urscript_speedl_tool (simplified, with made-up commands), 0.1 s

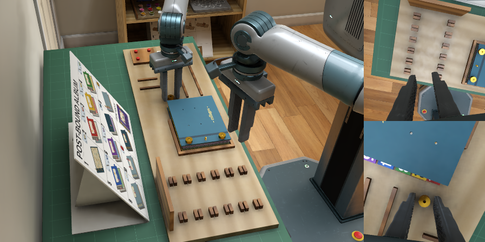R -12 890 1137, 0 100 0, -90 0 -43, 34. L 151 679 738, 0 100 0, -54 0 84, 29. Base. Camera 924, 2 66 75, 100 -3 0

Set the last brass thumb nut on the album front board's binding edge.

right: speedl(in_tool([0.000, 0.000, 0.000, 0.00, 0.00, 0.00]), a=5)
right: rq_move(255)
left: speedl(in_tool([0.000, 0.000, 0.000, 0.00, 0.00, 0.00]), a=5)
left: rq_move(198)
set_base([0.000, 0.000, 0.00])
